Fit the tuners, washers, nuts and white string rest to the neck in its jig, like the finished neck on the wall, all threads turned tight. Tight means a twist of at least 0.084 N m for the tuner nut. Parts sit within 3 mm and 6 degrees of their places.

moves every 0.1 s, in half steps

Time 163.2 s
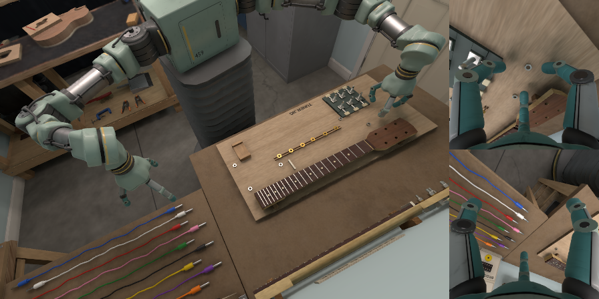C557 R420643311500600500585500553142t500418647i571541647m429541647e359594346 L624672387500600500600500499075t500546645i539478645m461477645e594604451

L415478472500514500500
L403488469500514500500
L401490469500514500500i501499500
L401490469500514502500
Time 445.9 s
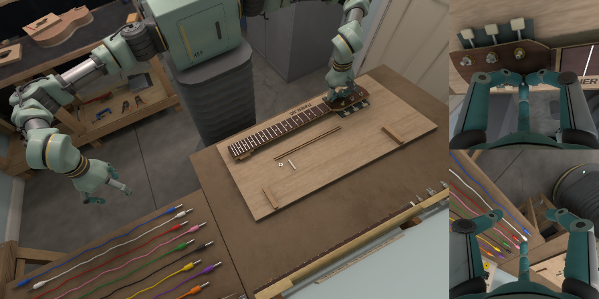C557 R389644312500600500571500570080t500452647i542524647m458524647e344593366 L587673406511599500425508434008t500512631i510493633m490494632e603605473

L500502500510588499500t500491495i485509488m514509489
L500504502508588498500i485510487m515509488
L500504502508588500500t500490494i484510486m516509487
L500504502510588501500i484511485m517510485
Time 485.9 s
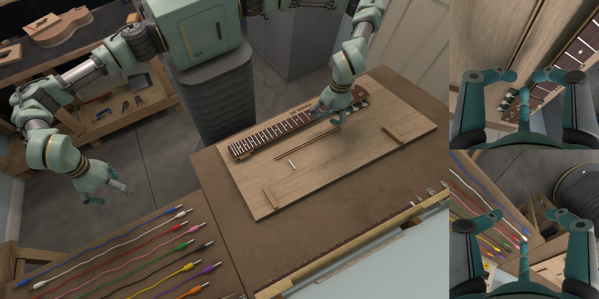C557 R389644312500600500571500570080t500452647i542524647m458524647e344593366 L569665374500600500400500505027t500521632i518489633m481490633e599598439

L418498422498406500500
L418500422500406500500
L420500420500404500500
L420498420500404500500
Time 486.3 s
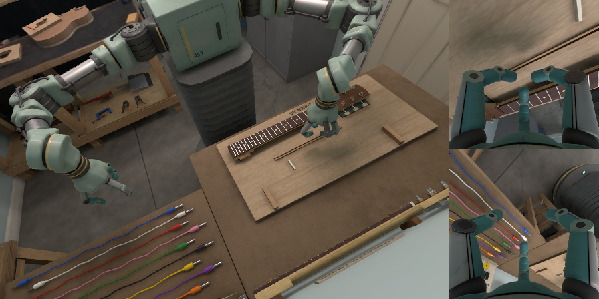C557 R389644312500600500571500570080t500452647i542524647m458524647e344593366 L555666360500600500412500452027t500521632i518489633m481490633e591602423

L420498422498406500500
L418498422498406500500
L420500424498406500500
L426504426500410500500
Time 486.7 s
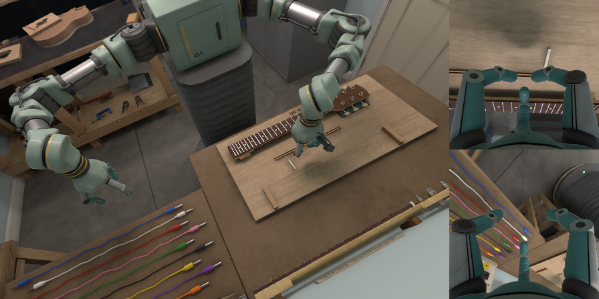C557 R389644312500600500571500570080t500452647i542524647m458524647e344593366 L541666346500600500451500413027t500521632i518489633m481490633e580606408

L433512434500418500500
L452524455500436500500
L473528475498454500500
L490522493
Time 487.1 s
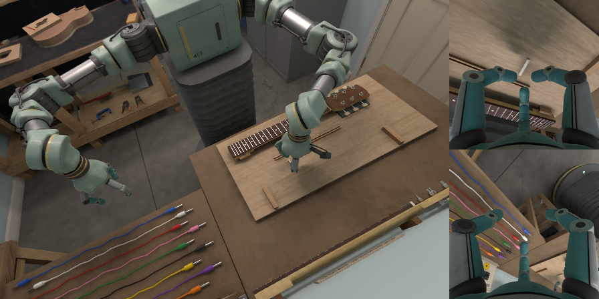C557 R389644312500600500571500570080t500452647i542524647m458524647e344593366 L533670338500600501486501401027t500521632i518489633m481490633e569611399

L498510500498490500500
L500500502
hold
hold
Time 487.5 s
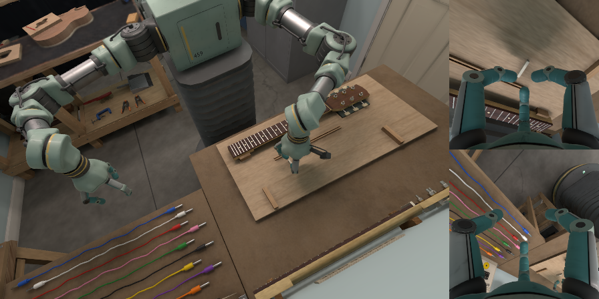C557 R389644312500600500571500570080t500452647i542524647m458524647e344593366 L533671337500600500488500401027t500521632i518489633m481490633e569612398

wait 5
L502496504
hold
hold
L502512506
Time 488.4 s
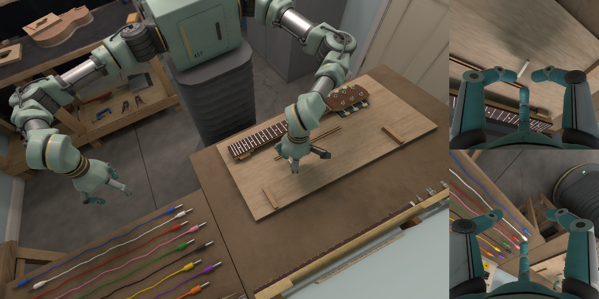C557 R389644312500600500571500570080t500452647i542524647m458524647e344593366 L533671338500600500488500401027t500521632i518489633m481490633e569612399

L502526506
L502540506
L502540504
L502534502
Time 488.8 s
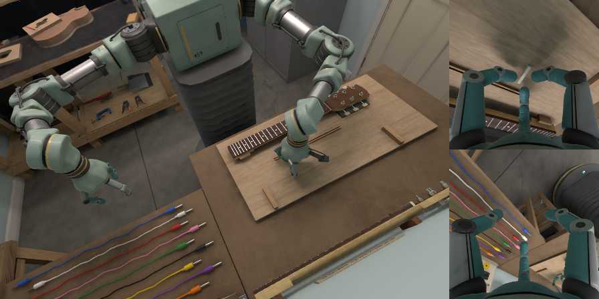C557 R389644312500600500571500570080t500452647i542524647m458524647e344593366 L533677338500600500488500401027t500521632i518489633m481490633e569615399

L502526502
L502516502
Lt500495500i496502500m504502500
Lt500494500i495503500m505502500
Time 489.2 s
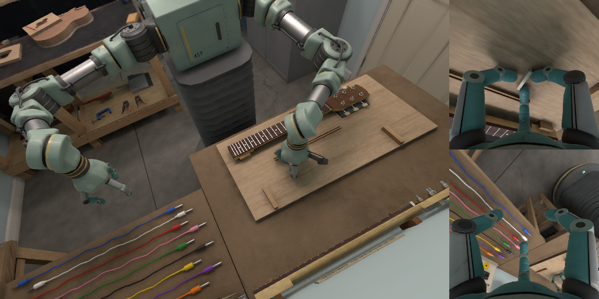C557 R389644312500600500571500570080t500452647i542524647m458524647e344593366 L533680338500600500488500401024t500519632i517490633m482490633e568618399

Lm505502500
Lt500496500i495503499m505503499
Lt500497500i495503499m505503499
Lt500497500i496503500m505503500
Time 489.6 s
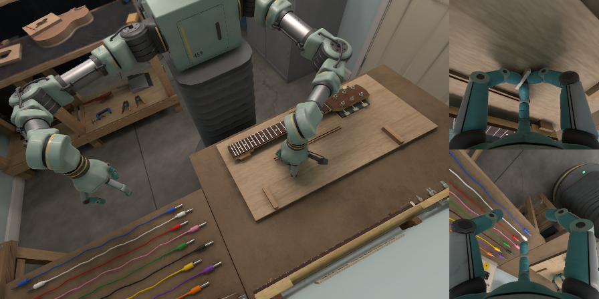C557 R389644312500600500571500570080t500452647i542524647m458524647e344593366 L533680338500600500488500401012t500514633i511493632m488493632e568618399

Lt500496500i496503500m504502500
Lt500496500i501500500m504502500
Lt500495500m505503500
Lt500500499m505503499
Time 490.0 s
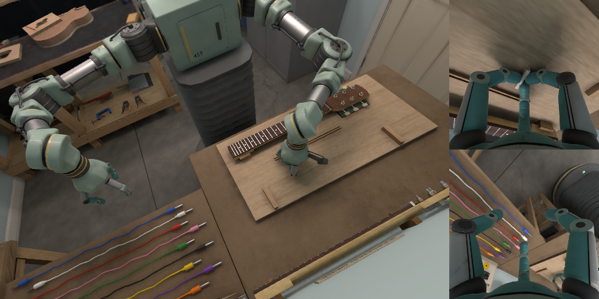C557 R389644312500600500571500570080t500452647i542524647m458524647e344593366 L533680338500600500488500401007t500510633i513493633m492496634e568618399

Lm506503499
Lt500498498i496502497m503500497
Lt500495498i493504496m505502496
Li492504496m505502495
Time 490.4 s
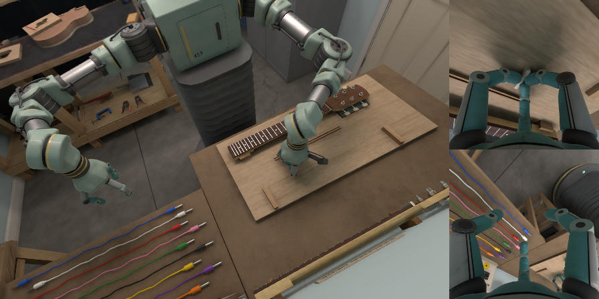C557 R389644312500600500571500570080t500452647i542524647m458524647e344593366 L533680338500600500488500401004t500509632i512494632m493497633e568618399

Lt500497499i495502497m503501497
hold
hold
L500490504t500498499
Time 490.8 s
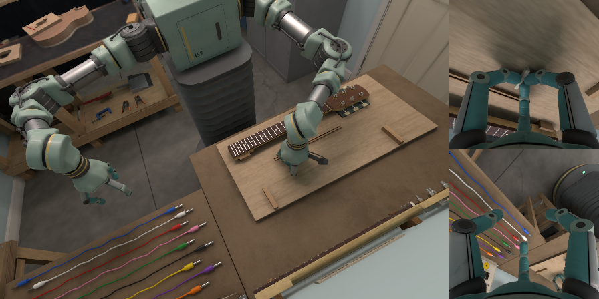C557 R389644312500600500571500570080t500452647i542524647m458524647e344593366 L533680338500600500488500401004t500509632i512493632m493497632e568618399

L500480504
L504460506
L509444512498500502500
L522436531e533474522
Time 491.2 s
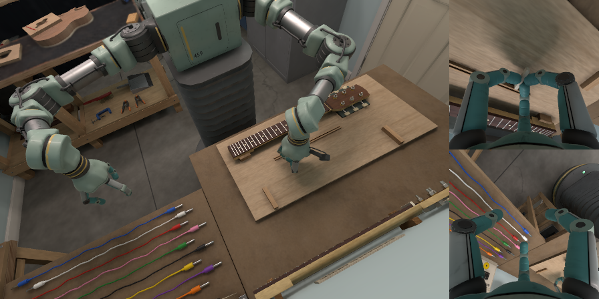C557 R389644312500600500571500570080t500452647i542524647m458524647e344593366 L534674339500600499488499401004t500509632i512493632m493497632e569615400

L537442554498500504500
L552456571
L560472579500500504500
L562486583500500506500
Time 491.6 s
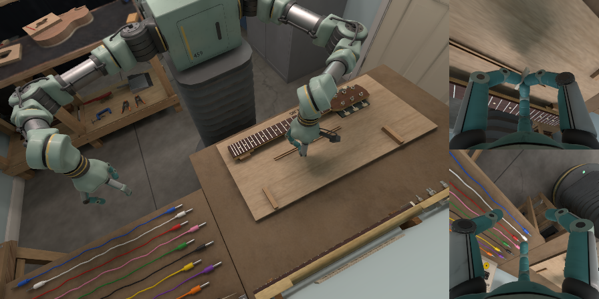C557 R389644312500600500571500570080t500452647i542524647m458524647e344593366 L542667350498600498488498401004t500509632i512493632m493497632e580612409

L562494585
L562498585498500504500
L562496585498500504500
L562496585
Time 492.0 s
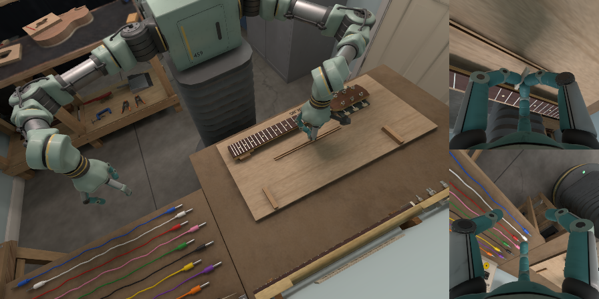C557 R389644312500600500571500570080t500452647i542524647m458524647e344593366 L553667364495600497488497401004t500509632i512493632m493497632e591612424

L564496583500500504500
L564498583500500504500
L562498585500500506500
L562498585
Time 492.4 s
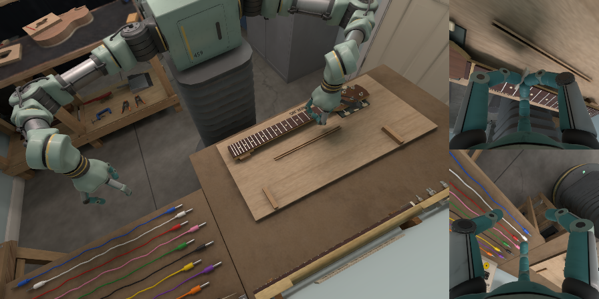C557 R389644312500600500571500570080t500452647i542524647m458524647e344593366 L563666378493600497488496401004t500509632i512493632m493497632e598611441

L562496585498498504500
L562498583498498504500
L558498579
L547500564500500504500
